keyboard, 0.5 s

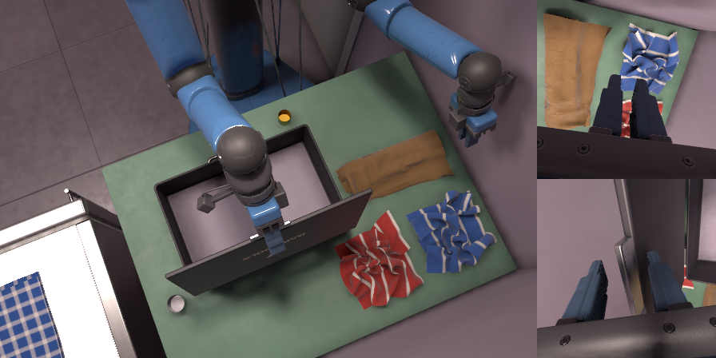R 8 930 104, 22 83 -51, -32 55 77, 44. L 449 1072 344, 24 93 -27, 37 -34 -87, 14. Base. Camera 1339, 0 97 22, 100 0 0

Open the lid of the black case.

R> d18 s42 i3 j2 x1
